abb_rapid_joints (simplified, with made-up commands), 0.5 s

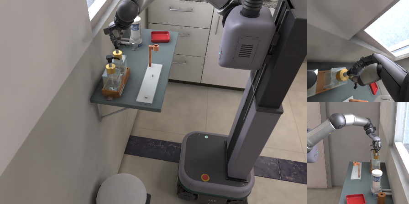R joints 127 -4 58 72 102 90 -68, 543 60 181, 1 -4 -100, 66 -75 4, 17, tips 13 24 104, 20 54 105, 5 53 105, -8 36 47. Torso joints 729. Base. Camera 249 934 742, 11 -70 -70, -99 -17 1
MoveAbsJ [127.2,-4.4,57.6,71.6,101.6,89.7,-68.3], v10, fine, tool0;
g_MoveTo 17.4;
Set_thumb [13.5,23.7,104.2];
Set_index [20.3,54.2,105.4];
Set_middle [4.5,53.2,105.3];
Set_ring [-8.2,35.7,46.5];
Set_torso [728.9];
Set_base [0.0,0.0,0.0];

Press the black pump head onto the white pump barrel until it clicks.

MoveAbsJ [127.4,-4.3,57.7,71.6,101.6,89.7,-68.6], v10, fine, tool0;
g_MoveTo 23.0;
Set_thumb [13.6,20.0,104.4];
Set_index [20.2,57.8,105.7];
Set_middle [5.2,56.2,105.9];
Set_ring [-8.2,35.8,46.4];
Set_base [-0.2,0.1,0.0];
